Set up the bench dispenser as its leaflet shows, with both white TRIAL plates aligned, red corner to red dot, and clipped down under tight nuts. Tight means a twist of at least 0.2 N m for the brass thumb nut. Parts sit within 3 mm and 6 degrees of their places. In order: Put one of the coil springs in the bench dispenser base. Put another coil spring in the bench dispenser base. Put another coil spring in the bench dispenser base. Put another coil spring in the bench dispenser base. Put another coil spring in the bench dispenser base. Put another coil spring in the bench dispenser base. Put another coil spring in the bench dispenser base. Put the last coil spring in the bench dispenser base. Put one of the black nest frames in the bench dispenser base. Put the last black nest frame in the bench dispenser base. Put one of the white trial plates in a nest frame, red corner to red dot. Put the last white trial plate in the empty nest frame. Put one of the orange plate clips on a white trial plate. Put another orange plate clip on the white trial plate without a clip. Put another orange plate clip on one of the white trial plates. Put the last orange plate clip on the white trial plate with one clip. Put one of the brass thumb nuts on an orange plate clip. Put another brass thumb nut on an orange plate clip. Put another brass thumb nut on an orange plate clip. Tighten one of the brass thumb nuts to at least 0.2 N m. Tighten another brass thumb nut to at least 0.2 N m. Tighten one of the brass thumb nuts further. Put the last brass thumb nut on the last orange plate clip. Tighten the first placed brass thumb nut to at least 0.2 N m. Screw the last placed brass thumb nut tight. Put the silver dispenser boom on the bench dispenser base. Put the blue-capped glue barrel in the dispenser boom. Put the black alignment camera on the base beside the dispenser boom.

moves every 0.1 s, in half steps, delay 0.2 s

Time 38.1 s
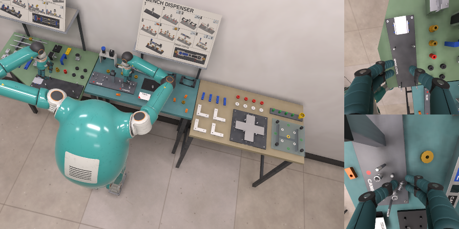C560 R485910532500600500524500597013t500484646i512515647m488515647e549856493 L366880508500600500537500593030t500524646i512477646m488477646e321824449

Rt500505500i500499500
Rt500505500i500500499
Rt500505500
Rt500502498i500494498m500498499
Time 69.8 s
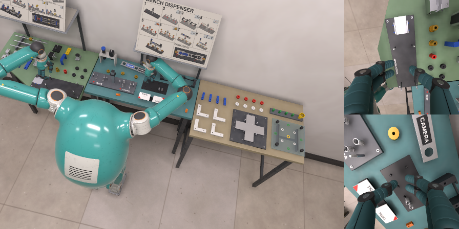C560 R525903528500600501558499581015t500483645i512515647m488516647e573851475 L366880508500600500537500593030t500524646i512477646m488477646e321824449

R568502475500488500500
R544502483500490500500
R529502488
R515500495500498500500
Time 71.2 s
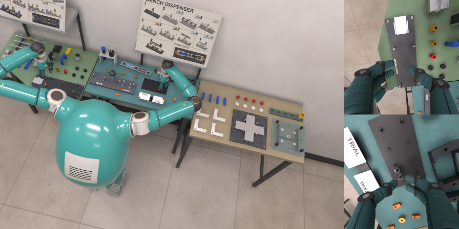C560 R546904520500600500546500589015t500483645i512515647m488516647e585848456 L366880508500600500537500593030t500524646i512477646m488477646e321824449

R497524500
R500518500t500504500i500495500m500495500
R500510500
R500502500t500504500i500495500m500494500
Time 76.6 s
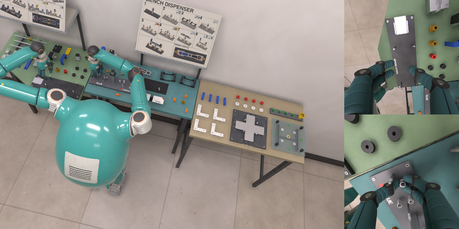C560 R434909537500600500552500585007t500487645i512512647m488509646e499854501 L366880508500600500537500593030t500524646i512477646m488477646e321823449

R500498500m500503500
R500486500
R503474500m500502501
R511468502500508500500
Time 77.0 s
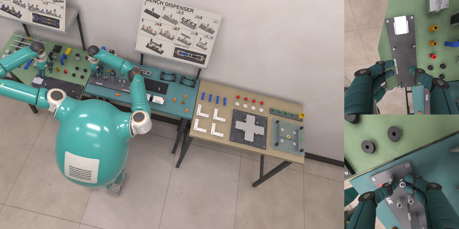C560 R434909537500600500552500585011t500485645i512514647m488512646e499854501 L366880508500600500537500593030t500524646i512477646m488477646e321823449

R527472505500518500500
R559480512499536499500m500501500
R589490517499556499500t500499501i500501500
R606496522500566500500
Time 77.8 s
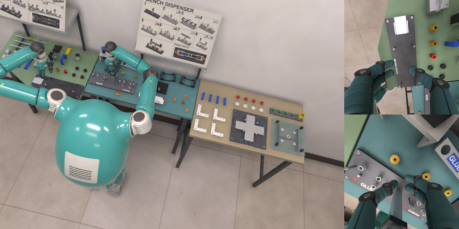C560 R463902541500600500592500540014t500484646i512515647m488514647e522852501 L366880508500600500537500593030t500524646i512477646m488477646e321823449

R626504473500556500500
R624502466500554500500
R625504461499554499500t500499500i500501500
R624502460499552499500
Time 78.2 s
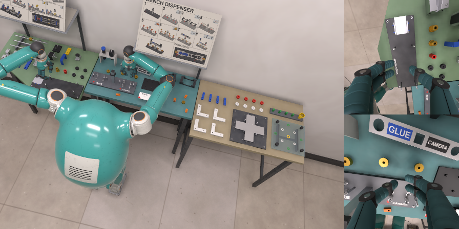C560 R491902537500600501600500495014t500484646i512515647m488515647e547855494 L366880508500600500537500593030t500524646i512477646m488477646e321824449

R622502461499552499500
R618504463499550499500
R610504464499548499500
R590502470500540500500
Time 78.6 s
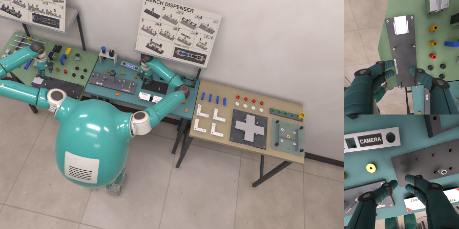C560 R518903527500600501589500455015t500483646i512515647m488515647e569855478 L366880508500600500537500593030t500524646i512477646m488477646e321824449

R571502477500530500500
R549502484497520500500
R531500490497514500500
R517500496500508500500
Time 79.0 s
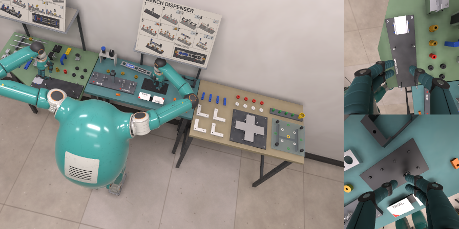C560 R537903521500600501574500433015t500483646i512516647m488515647e582852463 L366880508500600500537500593030t500524646i512477646m488477646e321824449

R507500498
R504500498500502500500
hold
hold
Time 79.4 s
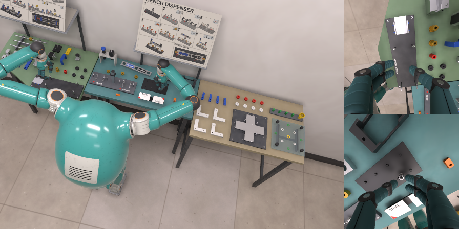C560 R540903520500600500570500429015t500483646i512515647m488515647e584851460 L366880508500600500537500593030t500524646i512477646m488477646e321824449

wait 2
R499510504499502499500
R498520506
R498526506501502499500
R499528504501502499500
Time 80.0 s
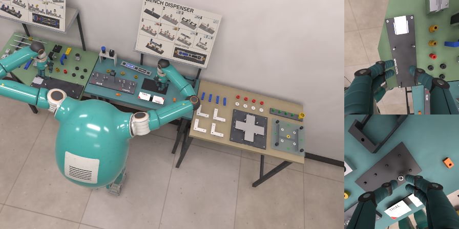C560 R540905520500600500569499428015t500483646i512515647m488515647e583852460 L366880508500600500537500593030t500524646i512477646m488477646e321824449

R499524501
R500518500t500506500i500494500m500496500
Rm500495500
Rt500506499i500493499m500495500
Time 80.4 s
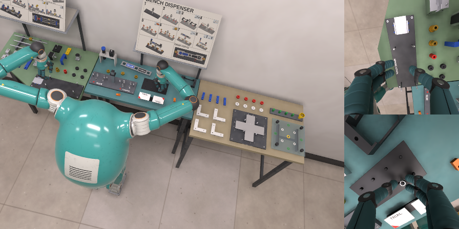C560 R540910521501600500568499427015t500483646i512515647m488515647e583854461 L366880508500600500537500593030t500524646i512477646m488477646e321824449

Rt500506499i500493499m500495500
Rt500506500i500494500m500495500
Rt500502499i500499499m500498499
Rt500504497i500497498m500496497
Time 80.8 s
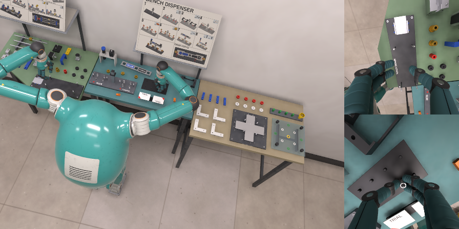C560 R540911521501600500569499427004t500489646i512509647m488511647e583855461 L366880508500600500537500593030t500524646i512477646m488477646e321824449

Rt500505496m500495497
Rt500506497i500496498
R499490501t500506498i500495498m500495499
R494478500
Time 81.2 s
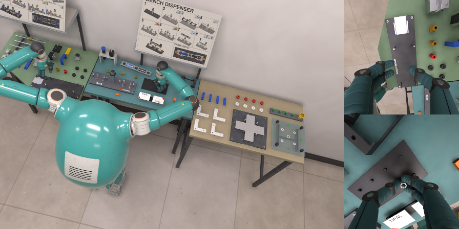C560 R540911521501600500569499427001t500490645i512507646m488510646e583855461 L366880508500600500537500593030t500524646i512477646m488477646e321824449

R474474493500496500500
R450478487500490500500
R417482482500484500500
R394488478499480499500
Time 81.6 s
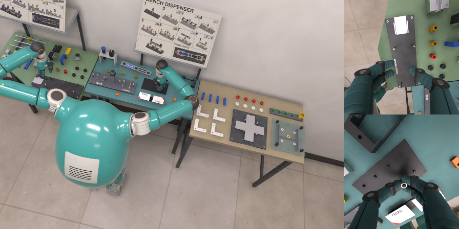C560 R537907520501600500569499428000t500491645i512507646m488509647e582854462 L366880508500600500537500593030t500524646i512477646m488477646e321824449

R381492477499478499500e447508566
R377492479499478501500e439506569
R376492483499476501500
R379496486500476500500
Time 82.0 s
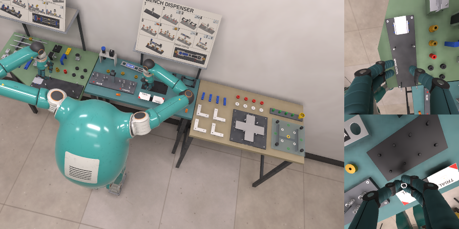C560 R512904516501600500580499440000t500491645i512507646m488509647e571855477 L366880508500600500537500593030t500524646i512477646m488477646e321824449

R376496492500478500500e409498566
R375498496499478501500e403480561
R374500503499478501500e396480555
R374500509500478500500
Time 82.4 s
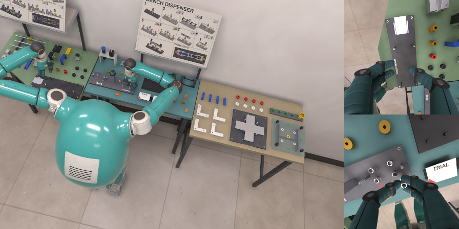C560 R488903514501600500588499453000t500491645i512507646m488509647e556856489 L366880508500600500537500593030t500524646i512477646m488477646e321824449

R375500515501480501500
R379500522500480503500
R387500534500476503500
R401502546501474501500
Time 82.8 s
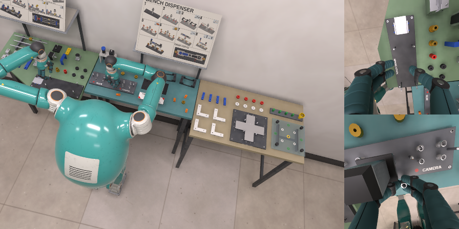C560 R460903516502600500595498469000t500491645i512507646m488509647e531853500 L366880508500600500537500593030t500524646i512477646m488477646e321824449

R424502547501474501500
R446500546501478501500
R468500536501484501500
R482500524501490501500
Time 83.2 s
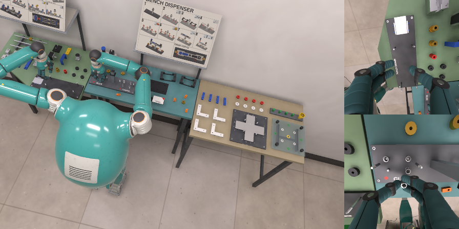C560 R438903525502600499599498487000t500491645i512507646m488509647e508851502 L366880508500600500537500593030t500524646i512477646m488477646e321824449

R491500513501494501500
R493500507
hold
R499500501501500501500
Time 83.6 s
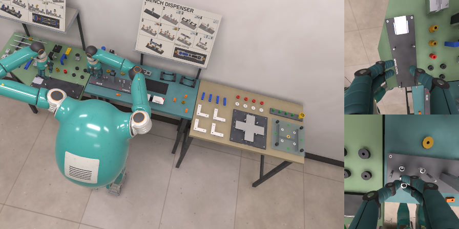C560 R433903530502600500600498496000t500491645i512507646m488509647e500850501 L366880508500600500537500593030t500524646i512477646m488477646e321824449

hold
hold
hold
R499508499
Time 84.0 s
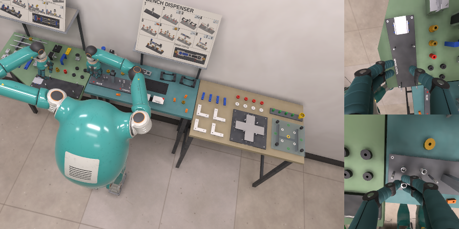C560 R432903531501600500600499496000t500491645i512507646m488509647e500850501 L366880508500600500537500593030t500524646i512477646m488477646e321824449

R497516497
R499520499
R500518500
R500518500
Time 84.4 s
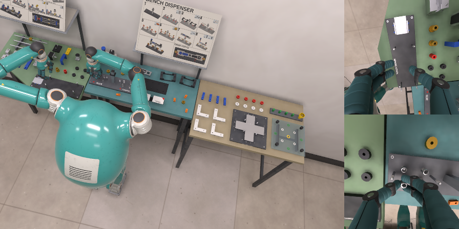C560 R432906531501600500600499496000t500491645i512507646m488509647e500851501 L366880508500600500537500593030t500524646i512477646m488477646e321824449

R500518500
R500512500t500502499i500499499m500498499
Rt500498500i500504500m500502500
Rt500494500i500507500m500505500
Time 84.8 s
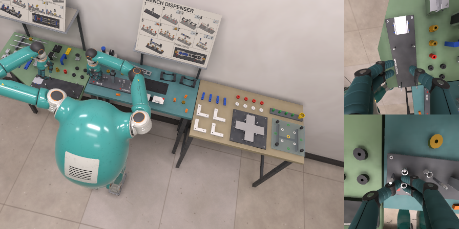C560 R432910531501600500600499496000t500491645i512507646m488509647e500854501 L366880508500600500537500593030t500524646i512477646m488477646e321824449

Ri500507500m500505500
Ri500506501m500505500
R500498500i500502500m500502500
R500484500
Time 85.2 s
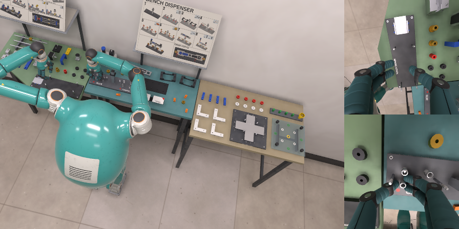C560 R432910531501600500600499496011t500486645i512513646m488513647e500854501 L366880508500600500537500593030t500524646i512477646m488477646e321824449

R501470501500496500500
R514460505500484500500
R530456511499472501500t500497500i500502500m500502500
R548462518499460501500
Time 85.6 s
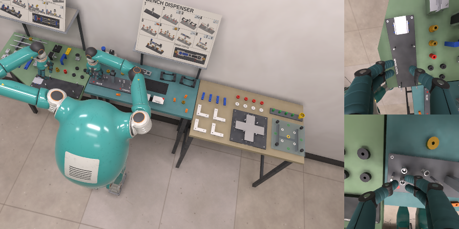C560 R433904531501600501600499502013t500485645i512514646m488515647e501851501 L366880508500600500537500593030t500524646i512477646m488477646e321824449

R563474526500452500500t500495500i500505500m500504500
R572490537500454500500m500504500
R576506541499462499500t500496500i500505500m500505500
R579518541499470499500t500496500i500504500m500504500
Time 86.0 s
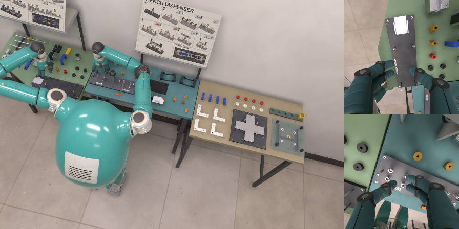C560 R444898536500600501595499530019t500481645i512517646m488517647e509848502 L366880508500600500537500593030t500524646i512477646m488477646e321824449

R580522539500474500500t500496500i500505500m500505500
R586520533500474500500t500496500i500504500m500504500
R589514526500474500500t500496500i500504500m500505500
R592508517500472500500t500495500i500505500m500505500
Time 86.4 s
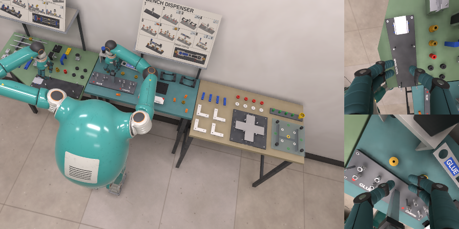C560 R462902544501600500586499551029t500476645i512523646m488522647e521849502 L366880508500600500537500593030t500524646i512477646m488477646e321824449

R591504511500470500500m500504500
R591502509500470500500t500495500i500505500m500505500
R591502506499470501500t500496500i500504500m500504500
R590502507499470501500t500495500i500505500m500505500
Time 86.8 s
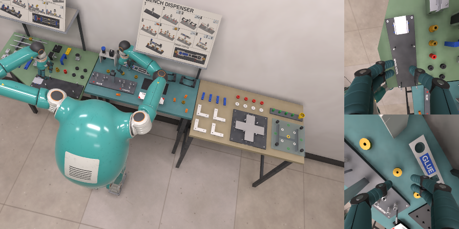C560 R483903547501600500573499569039t500471645i512528646m488528647e536850498 L366880508500600500537500593030t500524646i512477646m488477646e321824449

R590500507500470500500t500496500i500504500m500504500
R588502506500470500500t500495500i500505500m500505500
R588502506500470500500i500504500m500504500
R590502507500470500500t500495500i500506500m500506500
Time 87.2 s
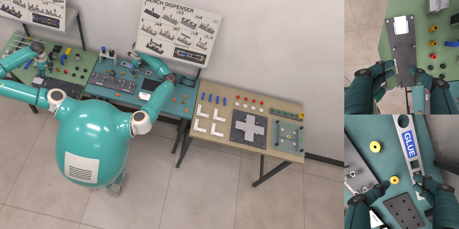C560 R503904548500600500555500584050t500466645i512533646m488533647e550850493 L366880508500600500537500593030t500524646i512477646m488477646e321824449

R590502507500470500500m500504500
R590502507500468500500t500494500i500506500m500506500
R590504507500468500500t500496500i500504500m500504500
R585502506500472500500t500496500i500504500m500504500
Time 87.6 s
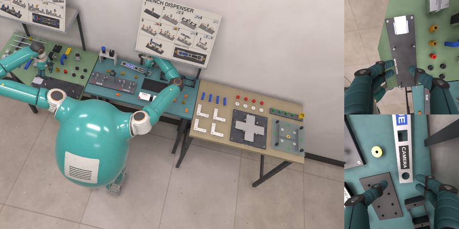C560 R523904550500600500534500594060t500461645i512538646m488538647e560850487 L366880508500600500537500593030t500524646i512477646m488477646e321824449

R575502505500474500500
R558502504500480500500
R538500502501488499500
R521500503501492499500
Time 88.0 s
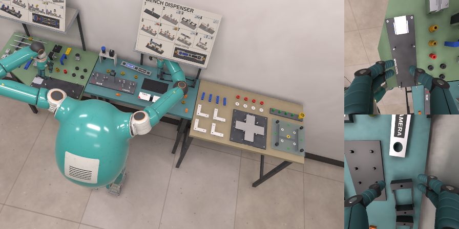C560 R541905551500600499514501599068t500457645i512542646m488542647e566850481 L366880508500600500537500593030t500524646i512477646m488477646e321824449

R511500502
hold
R503500500500500500500
hold
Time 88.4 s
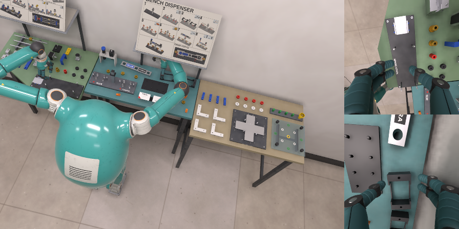C560 R545905551500600500509500600069t500457645i512542646m488542647e568850480 L366880508500600500537500593030t500524646i512477646m488477646e321824449

hold
hold
R498508496
R499516492501502501500
R501524493
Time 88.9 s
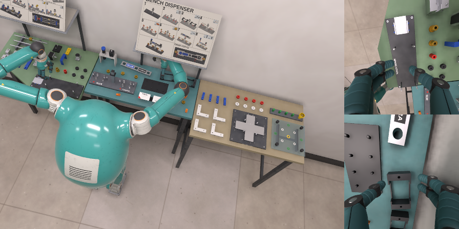C560 R545905551500600500509500600069t500457645i512542646m488542647e568850480 L366880508500600500537500593030t500524646i512477646m488477646e321824449

R501528496
R499526499
R499520501t500505500i500496500m500496500
R500510500i500495500m500495500
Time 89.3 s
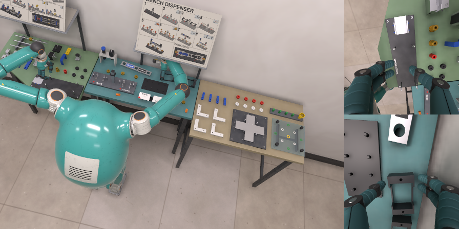C560 R545910549500600500510500600069t500457645i512542646m488542647e569852479 L366880508500600500537500593030t500524646i512477646m488477646e321824449

Rt500505500i500495500
R500500500t500505500i500495500m500495500
Rt500505500i500495500m500495500
Rt500505500i500495500m500495500
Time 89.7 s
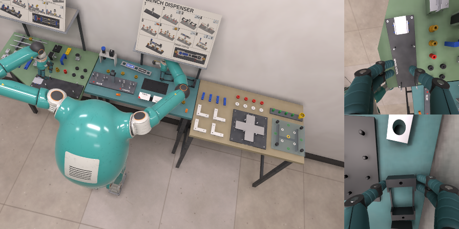C560 R545912550500600500509500600060t500461645i512538646m488538647e569853479 L366880508500600500537500593030t500524646i512477646m488477646e321824449

Rt500503500i500498500m500497500
Rt500512498i500492499m500491498
Rt500520495i500485497m500485497
Rt500523494i500483497m500483496
R500498500t500524494i500482496m500482496
R499490499t500523494
R496480496
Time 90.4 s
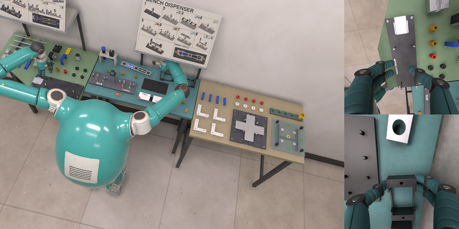C560 R545912550500600500509500600053t500465645i512535646m488535646e569853479 L366880508500600500537500593030t500524646i512477646m488477646e321824449

R482474484
R463474467
R436476446500498497500
R416476429
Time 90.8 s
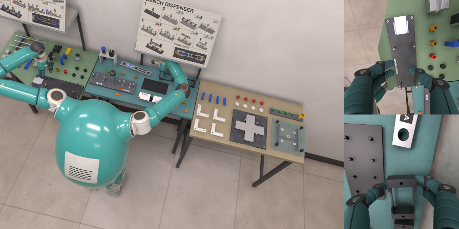C560 R542908547500600501510499600053t500465645i512535646m488535646e570852478 L366880508500600500537500593030t500524646i512477646m488477646e321824449

R406476419499498499500
R404476418
R400474420499498499500
R398472423e475484526
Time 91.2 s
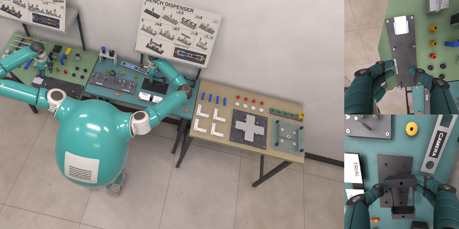C560 R523903532501600501508499600053t500465645i512535646m488535646e572849475 L366880508500600500537500593030t500524646i512477646m488477646e321824449

R394472430
R390472437
R383476448499502499500
R380482458497504497500
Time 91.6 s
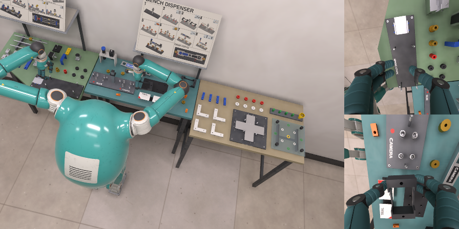C560 R500897516501600501507499600053t500465645i512535646m488535646e567847480 L366880508500600500537500593030t500524646i512477646m488477646e321824449

R375490467499506499500
R374498477499508499500
R373508492499510499500
R373512511500512500500
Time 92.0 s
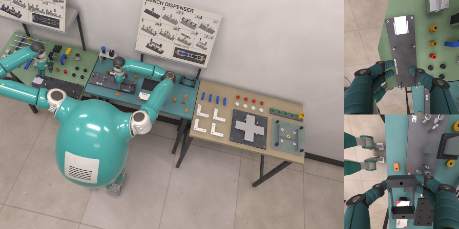C560 R473894507503600500511499599053t500465645i512535646m488535646e548845494 L366880508500600500537500593030t500524646i512477646m488477646e321824449

R377510533501516499500
R384506552501516499500
R398498570500512500500
R417492582
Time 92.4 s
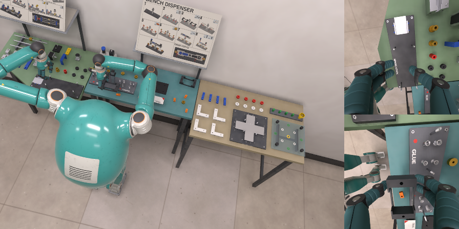C560 R442897513505600499523500597053t500465645i512535646m488535646e513845502 L366880508500600500537500593030t500524646i512477646m488477646e321824449

R445496580501498501500
R470504570503494503500
R489506552503494503500
R499506534503494500500
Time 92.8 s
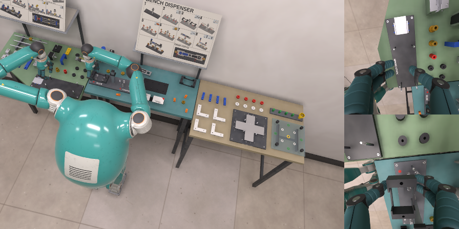C560 R430896528505600498524501597053t500465645i512535646m488535646e497844501 L366880508500600500537500593030t500524646i512477646m488477646e321824449

R501506520
R501504511501498501500
hold
R502500504
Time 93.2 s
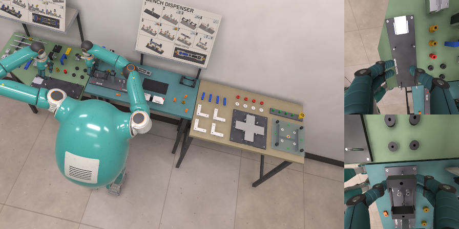C560 R429898534505600500521499598053t500465645i512535646m488535646e492844499 L366880508500600500537500593030t500524646i512477646m488477646e321824449

hold
hold
hold
R500502500501498501500
R500508500500498503500
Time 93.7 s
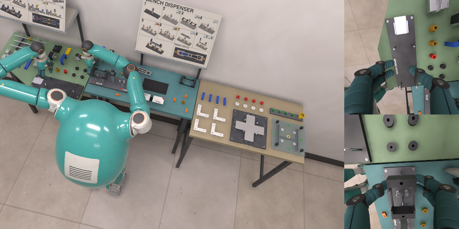C560 R429898535504600500520499598053t500465645i512535646m488535646e492844499 L366880508500600500537500593030t500524646i512477646m488477646e321824449

R501512499
R500512500
R500506500
hold
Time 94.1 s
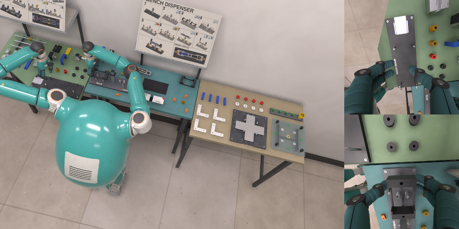C560 R429900535502600500520500598053t500465645i512535646m488535646e493845500 L366880508500600500537500593030t500524646i512477646m488477646e321824449

R500506500500500500500
hold
hold
R500502500
R500500500
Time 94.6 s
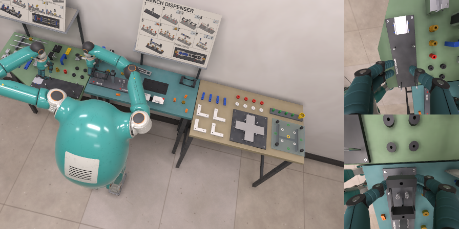C560 R429900535502600500520499598053t500465645i512535646m488535646e493846500 L366880508500600500537500593030t500524646i512477646m488477646e321824449

hold
R501502499
hold
R503502500
R500500503
hold
R499498504
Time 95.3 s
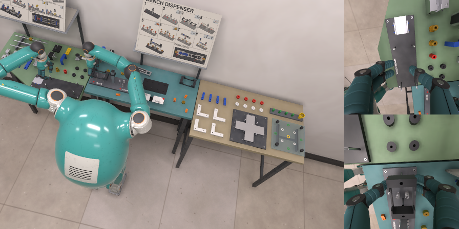C560 R429900535502600500520499598053t500465645i512535646m488535646e494846500 L366880508500600500537500593030t500524646i512477646m488477646e321824449

hold
R497498503
R496500502
hold
R497498500
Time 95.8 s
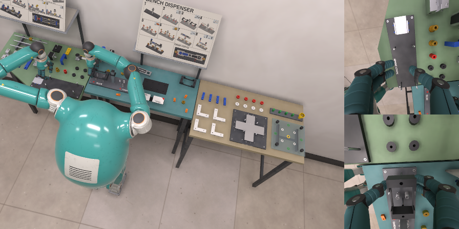C560 R429900535503600500520500598053t500464645i512535646m488535646e493846500 L366880508500600500537500593030t500524646i512477646m488477646e321824449

hold
R499500499
hold
R500500500
hold
R499502501
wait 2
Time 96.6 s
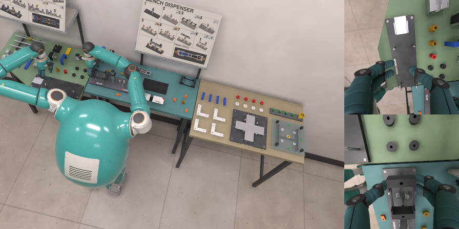C560 R429900535502600500520499598053t500465645i512535646m488535646e494846500 L366880508500600500537500593030t500524646i512477646m488477646e321824449

hold
R500504500
R501512501
R501528501
R500538500
